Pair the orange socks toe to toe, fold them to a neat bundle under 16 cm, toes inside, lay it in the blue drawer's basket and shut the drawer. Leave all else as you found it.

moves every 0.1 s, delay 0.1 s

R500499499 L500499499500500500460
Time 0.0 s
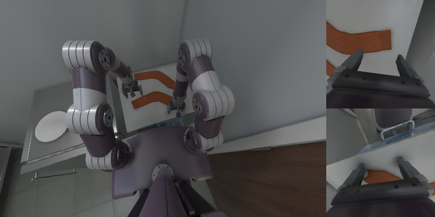C564 R522686334500600499402500482094e524559327 L448664356500600501402500482094e448552313

R500490500 L496499501500499500460
R499476501e505480481 L490499505500498500460
R493467509500503500500e505474476 L483498509500497500478
R484466520500508500500 L478498511500496500500
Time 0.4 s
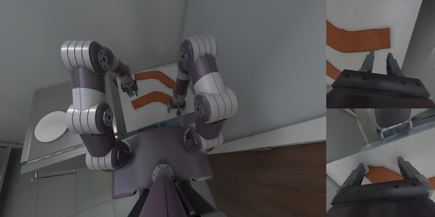C564 R521678336500600499401500483094e525552321 L444663358500600500402500479032e445552314

R474471532500512500500 L474498514500495500500
R468479539500515500500 L472499515500495500500
R465483542500517500500 L473498515500495501500
R464484542500517501500 L475498514500495501500
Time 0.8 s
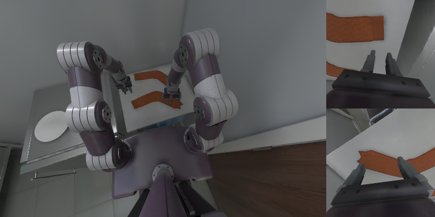C564 R511669349501600499400501500094e523549319 L435663363501600500404501473032e441555316

R467485538501516501500 L478499511500495501500
R470486534501514501500 L482498509501496500500
R480490523501509500500 L489499505
R491495510500504500500 L496499502
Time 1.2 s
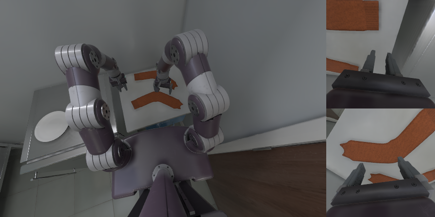C565 R498663365501600500403501523094e516552323 L426663368501600500405501467032e436558318

L500499499500500501500
R501500499
L501499499
hold
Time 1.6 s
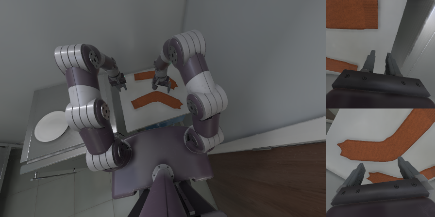C565 R497663366501600500403501524094e516553324 L426663368500600500405500467032e435558318

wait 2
R501499498 L501498499
hold
R501499499
hold
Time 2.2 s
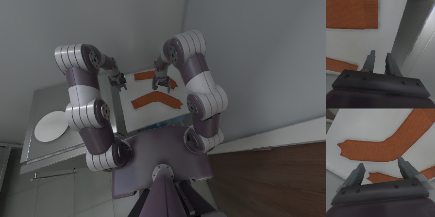C565 R497663366500600500403500524094e516552323 L426663368500600500405500467032e436558318

hold
B501499499
B508493490
R501499499 B520483476
R503500502500500501500 B532473462
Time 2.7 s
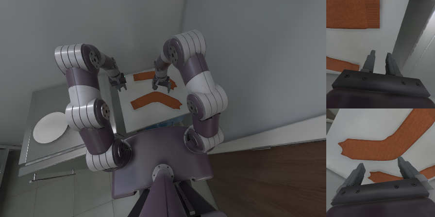C564 R498662367501600500403501524094e516553325 L426662369500600501405500467032e436558318

B537468455
B536469457
R500499498 L500499498 B528476466
B515487481
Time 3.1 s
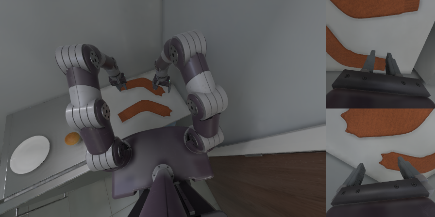C565 R497663365500600499403500524094e514552320 L425663367499600500405499467032e433558313

hold
hold
hold
hold
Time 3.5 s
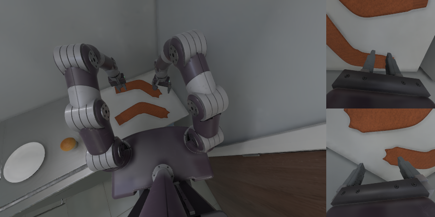C564 R498662366500600500403500524094e517552324 L426662368500600501405500467032e436557319

hold
hold
hold
hold
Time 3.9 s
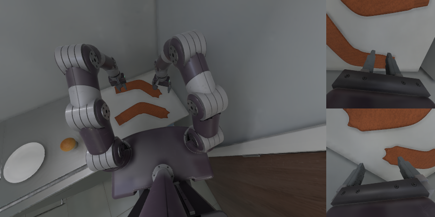C565 R497663366500600500403500524094e516552323 L426663368500600500405500467032e435558318

hold
hold
R494507505500507500460 L489506510
R488514511500513500460 L477513521501500500500
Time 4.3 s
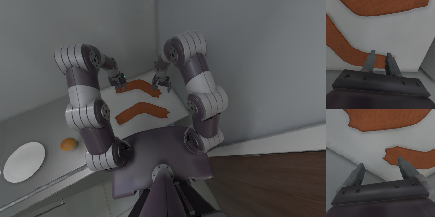C564 R496664367500600500404500527073e515553325 L424663370500600500405500467032e434559319

R483518515500517500460 L468519530502500500500
R482518515500517500478 L465521533502499501500
R483517514501517501500 L467519530502499501500
R486516512501515501500 L473515525
